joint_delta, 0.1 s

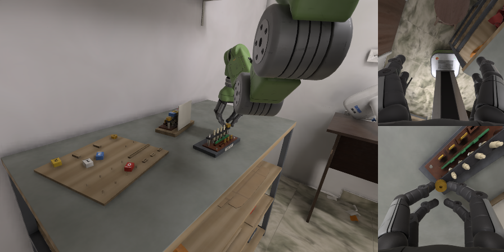R joints 83 14 25 70 132 134 26, 145 -686 74, 2 -6 -100, 93 37 0, 18, tips 19 -17 146, 18 17 146, -18 13 145, -18 -12 145. L joints -18 -22 86 55 107 163 -146, 452 79 190, 0 0 -100, 0 -100 0, 126, tips 18 74 147, 18 -74 147, -18 -74 147, -18 74 147. Torso joints 804. Base. Camera 190 102 357, 13 -92 -37, -99 -16 6

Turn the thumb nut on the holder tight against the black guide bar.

R501516468521476509772483t500521490i500470484m500474486r500526486 B500500500
